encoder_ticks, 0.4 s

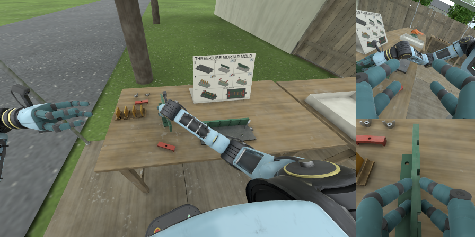R joints 31 18 -37 99 1 -77 134, 620 -139 77, 73 -7 -68, -9 -100 0, 5, tips 18 -10 131, 19 11 131, -19 11 131, -19 -10 131. L joints 37 40 -13 89 -49 90 -131, 468 156 303, -16 -99 -7, -92 12 37, 44, tips 19 30 131, 19 -30 131, -19 -30 131, -19 30 131. Torso joints 703. Base. Camera 127 -28 562, 62 -24 -75, -36 -93 0
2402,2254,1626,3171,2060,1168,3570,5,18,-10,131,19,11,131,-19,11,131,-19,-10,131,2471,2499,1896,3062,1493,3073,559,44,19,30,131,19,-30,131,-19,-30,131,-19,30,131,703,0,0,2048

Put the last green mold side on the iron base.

2352,2455,1674,3339,2428,1300,3269,0,18,11,119,19,-21,111,-19,-20,112,-19,19,112,2469,2501,1897,3065,1494,3073,560,43,19,30,130,19,-30,131,-19,-30,131,-19,30,131,703,0,0,2048
